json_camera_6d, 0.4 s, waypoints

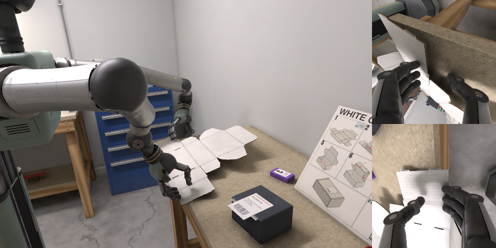R -15 214 863, 54 73 42, -79 61 -6, 35, tips 0 -28 145, 23 24 146, 0 25 146, -23 24 146. L -25 68 1264, -10 93 -36, 90 24 37, 55, tips 0 37 145, 23 -36 146, 0 -36 146, -23 -35 147. Base. Camera 1367, -7 -94 -33
{"right": {"position": [-0.015, 0.214, 0.863], "rotation": [0.302, 0.296, -0.906, -0.787, 0.614, -0.062], "gripper": 0.035, "thumb": [0.000, -0.028, 0.145], "index": [0.023, 0.024, 0.146], "middle": [0.000, 0.025, 0.146], "ring": [-0.023, 0.024, 0.146]}, "left": {"position": [-0.025, 0.068, 1.264], "rotation": [-0.430, 0.287, 0.856, 0.897, 0.238, 0.371], "gripper": 0.055, "thumb": [0.000, 0.037, 0.145], "index": [0.023, -0.036, 0.146], "middle": [0.000, -0.036, 0.146], "ring": [-0.023, -0.035, 0.147]}, "base": [0.000, 0.000, 0.000]}

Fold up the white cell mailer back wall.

{"right": {"position": [-0.014, 0.218, 0.864], "rotation": [0.301, 0.296, -0.907, -0.787, 0.614, -0.061], "gripper": 0.039, "thumb": [0.000, -0.028, 0.145], "index": [0.023, 0.029, 0.148], "middle": [0.000, 0.028, 0.147], "ring": [-0.023, 0.029, 0.147]}, "left": {"position": [-0.010, 0.087, 1.215], "rotation": [-0.444, 0.444, 0.779, 0.896, 0.243, 0.372], "gripper": 0.056, "thumb": [0.000, 0.038, 0.145], "index": [0.023, -0.036, 0.146], "middle": [0.000, -0.036, 0.147], "ring": [-0.023, -0.036, 0.146]}, "base": [0.000, 0.000, 0.000]}
